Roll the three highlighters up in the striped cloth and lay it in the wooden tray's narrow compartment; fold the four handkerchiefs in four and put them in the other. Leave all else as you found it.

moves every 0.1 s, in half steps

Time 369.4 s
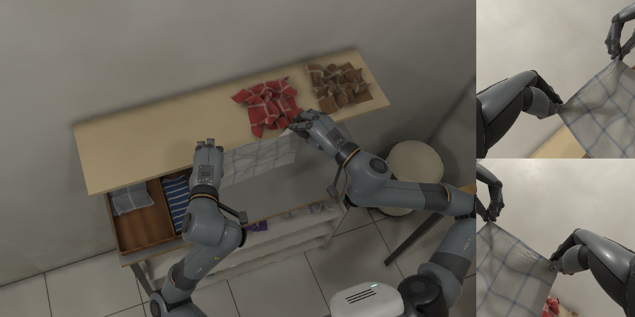C560 R544744414446560559460420545000t515541625i524551625m506553626r487547621e662774368 L493745395501569573498573431000t516460624i524449625m506450625r487452621e464811321

R574530519505500504500 L572530517
R574532519505500504500 L572530517500498500500
R574534519503498503500 L572532517
R574536519503498503500e542526428 L571534516500498500500
R574536520505500504500 L571534516
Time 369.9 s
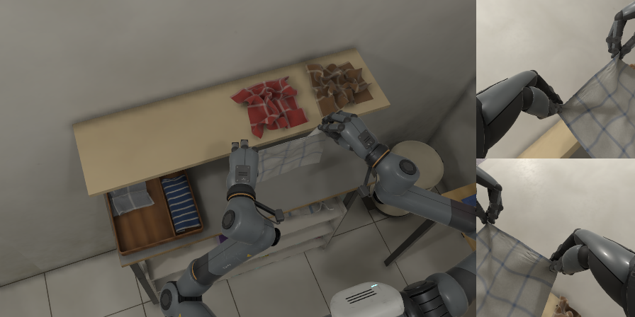C560 R564752419443555560462417540000t515541625i524551625m506553626r487547621e678779347 L513753400500569573500573431000t516460624i524449625m506450625r487452621e470813324

R576536520505500504500 L571534516500498500500
R576538520504500506500 L570536518
R574538518504500506500 L571536516502498501500
R572538517505500504500 L569536516
R571540516505498504500 L569536516500498500500
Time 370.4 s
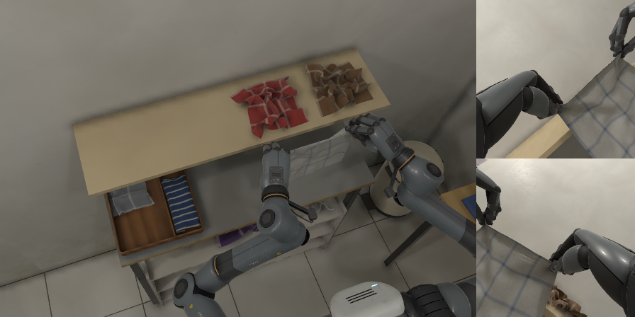C560 R584762424440550563465413535000t515541625i524551625m506553626r487547621e683793330 L532763405499568573501573432000t516460624i524449625m506450625r487452621e478815329

R570540518504498506500 L569538516
R570540518504498506500 L567540515500498500500
R549530513503498503500 L545528510e519500511
L518510502
R500500500 L498502499500500500500
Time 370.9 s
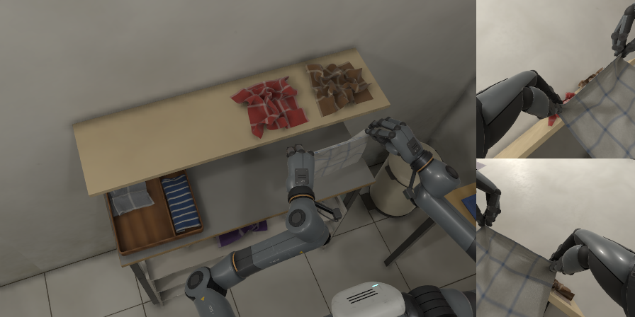C560 R598770428437545563468411532000t515541625i524551625m506553626r487547621e684796321 L547771408498568573502573432000t516460624i524449625m506450625r487452621e485816332

hold
hold
hold
hold
R499500502
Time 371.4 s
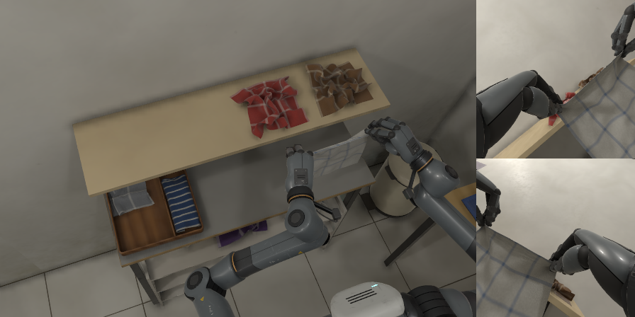C560 R598770428437545563468411532000t515541625i524551625m506553626r487547621e684796321 L546771408498568573502573432000t516460624i524449625m506450625r487452621e485816332

hold
hold
hold
hold
R530518506503500503500 L528518505500498500500
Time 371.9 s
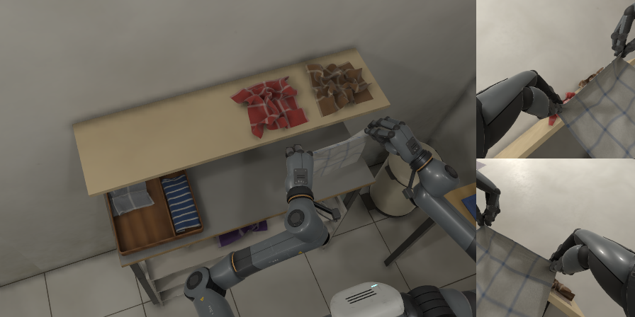C560 R598770428437545563468411532000t515541625i524551625m506553626r487547621e684796321 L546771408498568573502573432000t516460624i524449625m506450625r487452621e485816332

R557538514506498506500 L557536514e530500511
R571548516506498506500 L571544516500496500500e521484520
R570548518506496506500 L569548516502496501500e508466526
R562550517506496506500 L561550513502496501500e508468524
R556554515508496507500 L555552511500496500500e515472522
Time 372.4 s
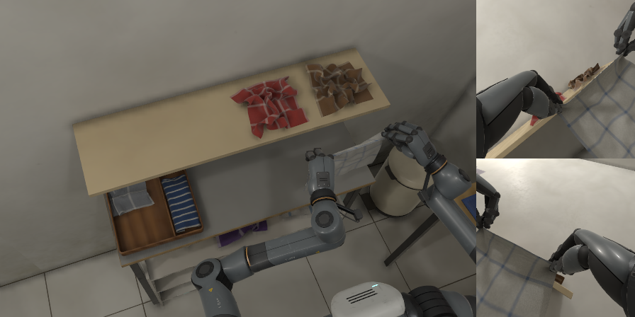C560 R614782432433538564472407526000t515541625i524551625m506553626r487547621e684800315 L563782412496567574504574433000t516460624i524449625m506450625r487452621e490811337

R552558516507496509500 L554556510500496500500e521478520
R546562520507496509500 L553562512502496501500e528492512
R539566527507496509500 L549564511e535508504
R531568532509494510500 L544566509502496501500e534514499
R522566540509492510500 L536566506504494499500e535514497
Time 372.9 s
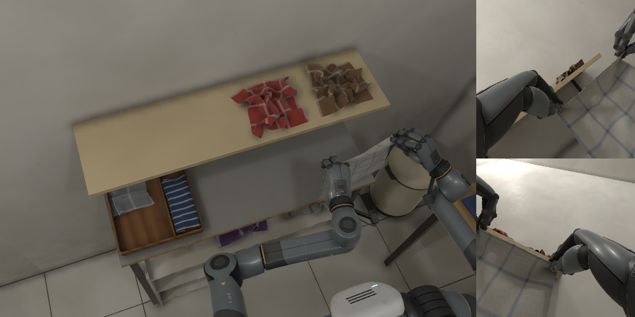C560 R626799439427526563480404517000t515541625i524551625m506553626r487547621e680807320 L577799415492566575506575434000t516460624i524449625m506450625r487452621e498810340

R511562546507492511500 L530560504504494499500
R487548555504490508500 L518546502502494501500
R464532560502488505500 L506530500500492500500
R449518561503490503500 L498518499500492500500
R443512559502490501500 L498512499500492500500
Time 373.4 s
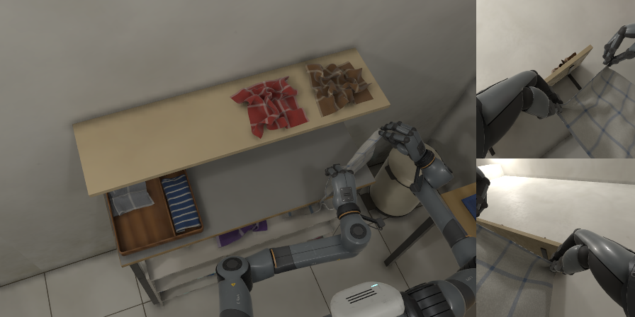C560 R621810454420517557486402510000t515541625i524550625m506552626r487547621e670813341 L581810416487565575511576436000t516459624i524449625m506450625r487452621e505813338

R439506553500490500500 L500506500500490500500
R437504548500490500500 L500504500500490500500
R432502542500490500500 L499502497500492500500e509492505
R426502536500490500500 L494502498500492500500e504488508
R423500526500492500500 L491500497500492500500e502488507
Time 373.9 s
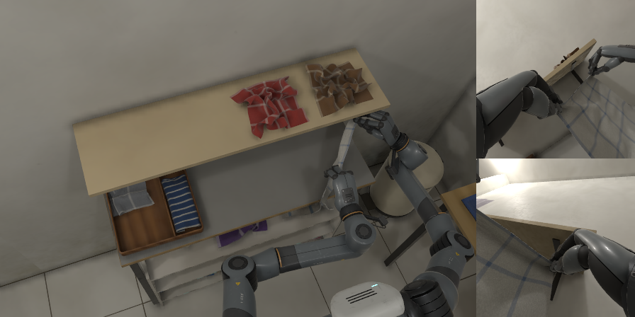C560 R603811466414517548486401508000t515541625i524550625m506553626r487547621e655814358 L581812416481564574516576438000t516459624i524449625m506450625r487452621e508812339

R422500522498492499500 L491500495500492500500e502488507
R423500515499492497500 L491500495500492500500
R423500509501494498500 L491500495500492500500
R422500504500494500500 L489500494500492500500
R420500499500494500500 L487500493500492500500
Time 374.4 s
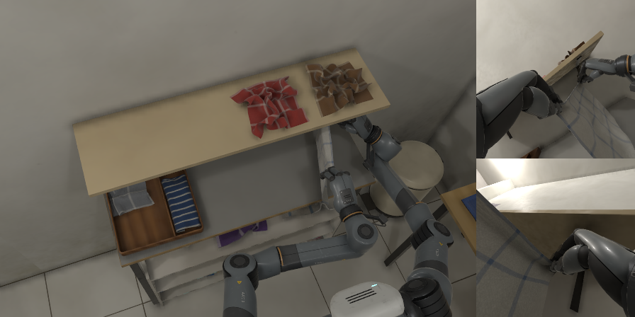C560 R582811470411517542484401507000t515541625i524550625m506553626r487547621e644815366 L578812415475564572521577439000t517459624i524449625m506450625r487452621e509811340

R419500495500494500500 L487498493500494500500
R422498492500496500500 L488498492498494499500
R438500491500498500500 L490500492498494499500
R456498493500498500500 L494500492
R477498498
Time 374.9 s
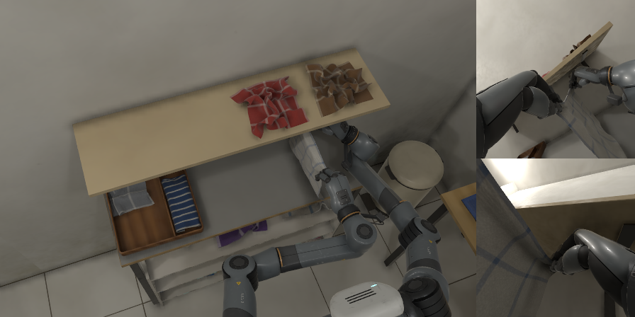C560 R563812467409517538484402507000t515541625i524550625m506552626r487547621e637817368 L574812414471565571525576440000t517458624i524447626m506450625r487452621e509812339

hold
R499500502
L504498495
hold
hold
